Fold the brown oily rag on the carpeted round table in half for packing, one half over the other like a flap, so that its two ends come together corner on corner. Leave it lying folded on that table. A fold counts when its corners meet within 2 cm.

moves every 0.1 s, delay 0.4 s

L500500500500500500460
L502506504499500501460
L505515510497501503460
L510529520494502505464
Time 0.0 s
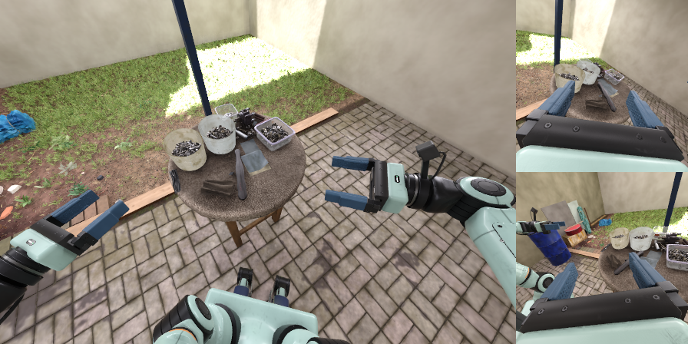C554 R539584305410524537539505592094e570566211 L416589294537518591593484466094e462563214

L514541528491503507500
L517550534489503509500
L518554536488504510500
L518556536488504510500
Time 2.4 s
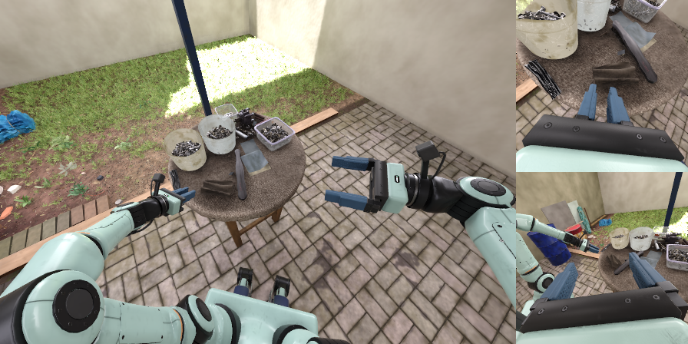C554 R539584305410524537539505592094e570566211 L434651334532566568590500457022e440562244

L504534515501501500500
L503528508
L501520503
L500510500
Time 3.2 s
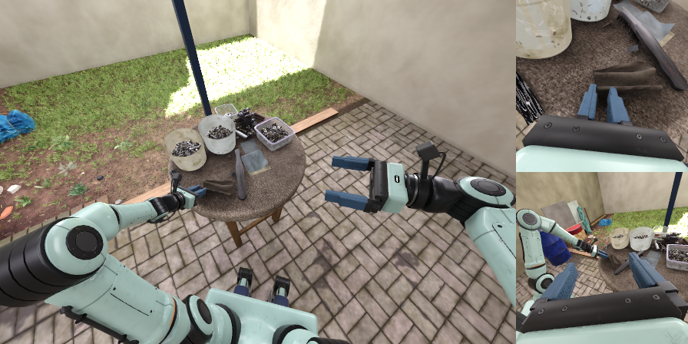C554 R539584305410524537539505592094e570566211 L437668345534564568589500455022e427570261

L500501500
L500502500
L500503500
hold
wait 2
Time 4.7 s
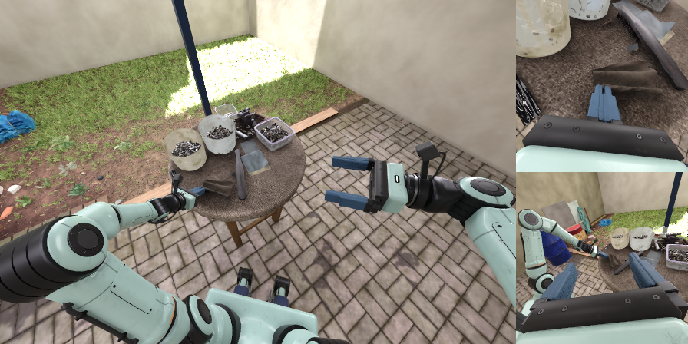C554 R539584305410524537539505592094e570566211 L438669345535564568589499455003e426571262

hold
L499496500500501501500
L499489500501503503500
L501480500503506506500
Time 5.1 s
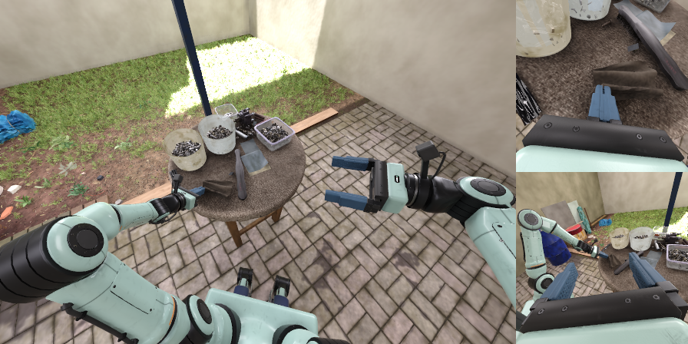C554 R539584305410524537539505592094e570566211 L438669345534564569590500456002e426571262

L504475499504508509500
L508476498505511512500
L511480498506513514500
L514486497507514515500
L516489497508515515500
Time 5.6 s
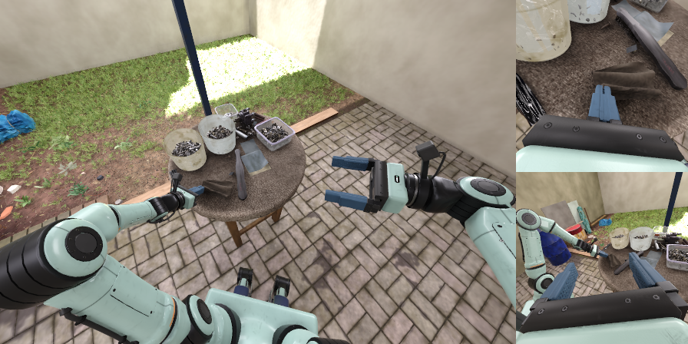C554 R539584305410524537539505592094e570566211 L437666345534564569588503453002e427569259

L517491497508515515500
L518493497508514515500
L522495496507512513500
L526496496505509510500
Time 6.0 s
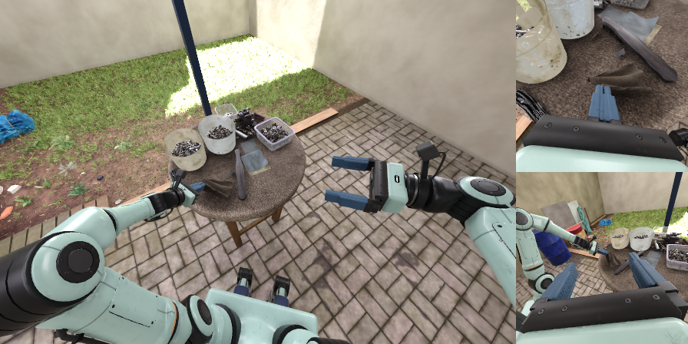C554 R539584305410524537539505592094e570566211 L441659344534565568579520442002e432566254

L528498497501504503500
L527499497498498497500
L522501498496493492500
L517502498495491491500
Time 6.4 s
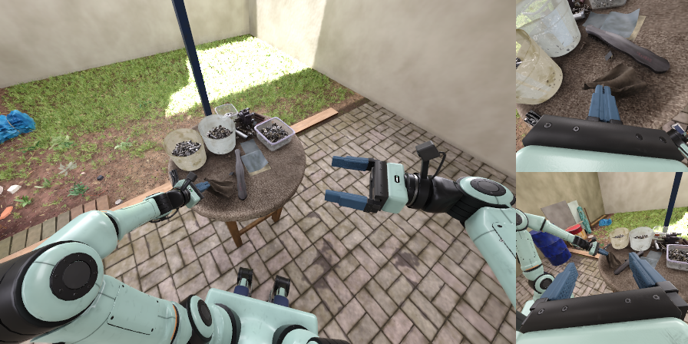C554 R539584305410524537539505592094e570566211 L448656343534564569561540432002e434564250

L510502499497493493500
L504501499
hold
hold
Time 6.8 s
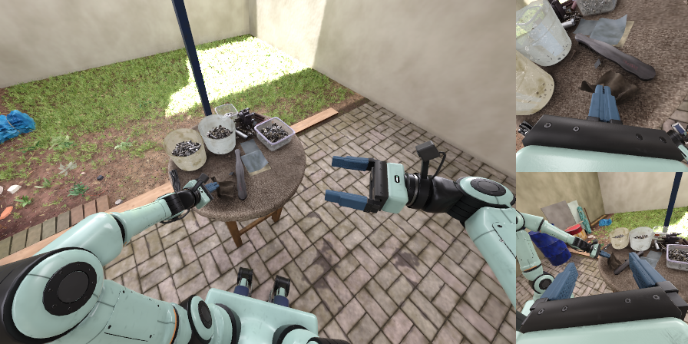C554 R539584305410524537539505592094e570566211 L456656342534564568563538432002e435564249

hold
hold
hold
hold
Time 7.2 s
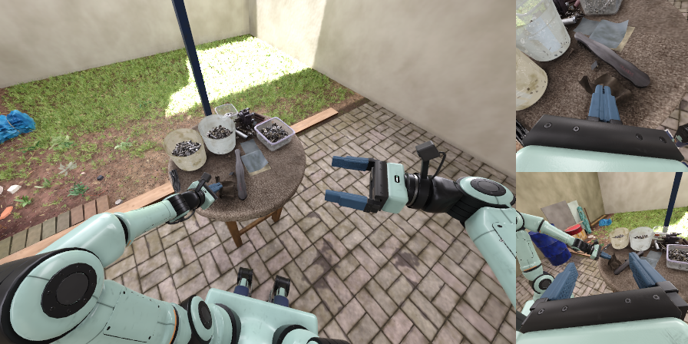C554 R539584305410524537539505592094e570566211 L459656342534564569569533435002e435564249

hold
hold
hold
hold
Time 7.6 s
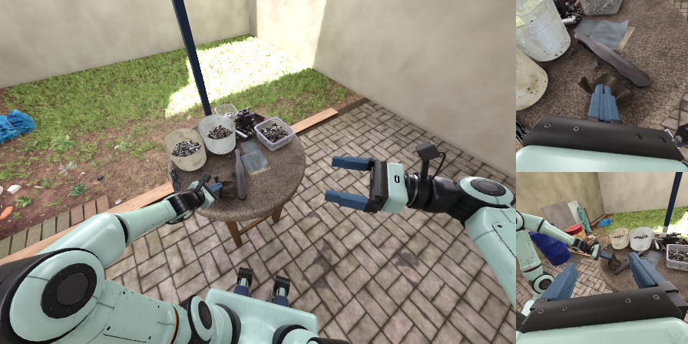C554 R539584305410524537539505592094e570566211 L459656342534564569569533435002e435564249

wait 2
L504501498497496497500
L507501496495492495500
L511502494492489492500
L512503493491486490500
L515506494492485489500
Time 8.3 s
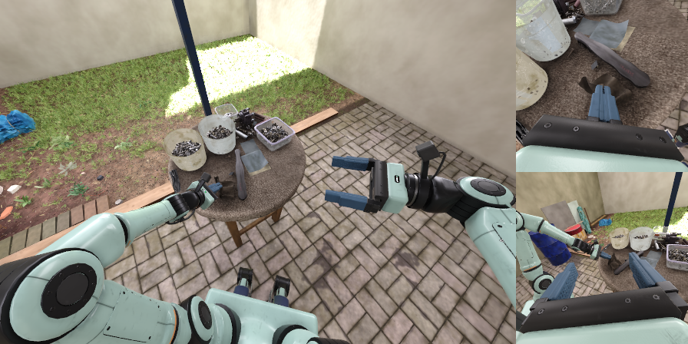C554 R539584305410524537539505592094e570566211 L459656342534564569569533435002e435564249

L517508494493484488500
L518512494494485489500
L518516494495487490500e512500513
L516520495496490492500e510502518
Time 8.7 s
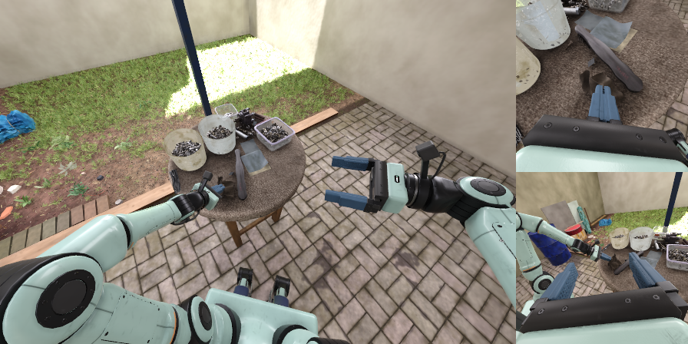C554 R539584305410524537539505592094e570566211 L462657340531567567580520443002e436564248

L513522495497493493500e505504520
L510519496498496496500e501505518
L506514497499498498500e500504514
L503508499
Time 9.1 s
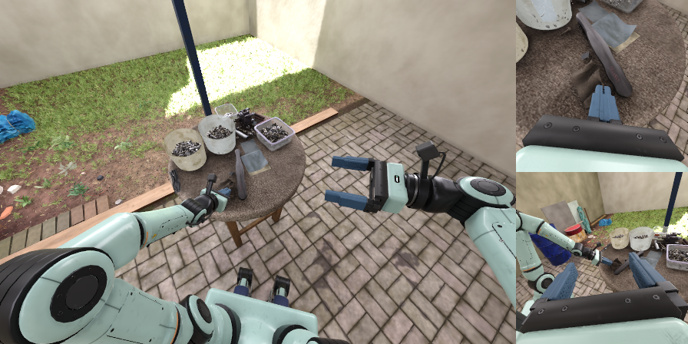C554 R539584305410524537539505592094e570566211 L468661338528568568590505457002e439564251

hold
hold
hold
hold
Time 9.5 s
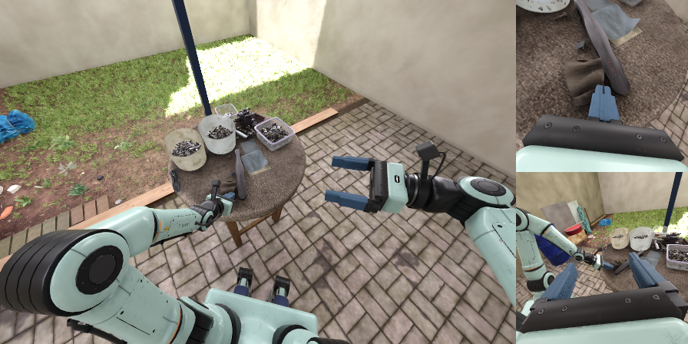C554 R539584305410524537539505592094e570566211 L471667336528568568592500462002e440565257

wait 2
L499499502499494500500
L498498503497489501500
L498498505496485501500
L499499505496485501500
L499500504497489501500
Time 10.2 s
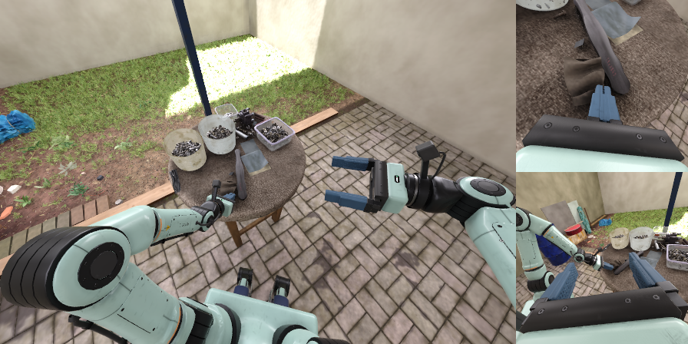C554 R539584305410524537539505592094e570566211 L472668336528568567592500462002e441565258

L499500502
hold
hold
L500500500500500500510
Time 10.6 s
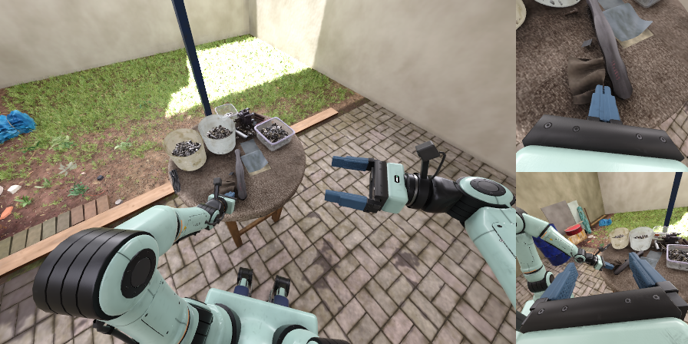C554 R539584305410524537539505592094e570566211 L471667338518571568597500475002e454563256

hold
hold
hold
hold
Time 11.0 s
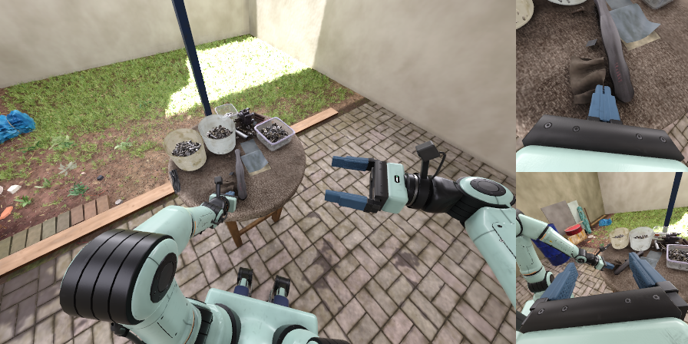C554 R539584305410524537539505592094e570566211 L471667338514572568598500480002e459563256

hold
L500493501e499498493
L500485502501501500500e496497487
L499476506501503499500e488496483
L498473511501504499500
L497479520501505500500
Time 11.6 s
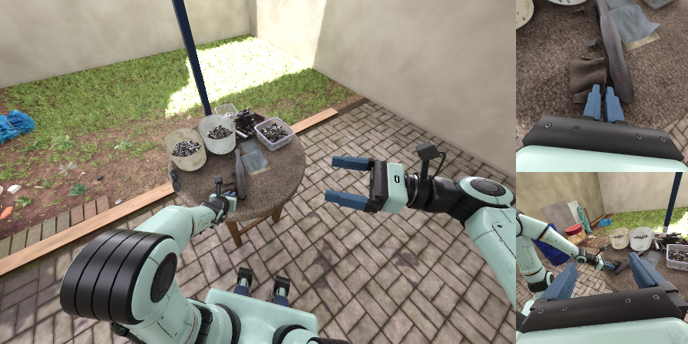C554 R539584305410524537539505592094e570566211 L471667338514572568598500480012e459563255

L496488526501505500500
L496502527502505500500
L496512524502504500500e493508529
L497521519502504500500e507509531
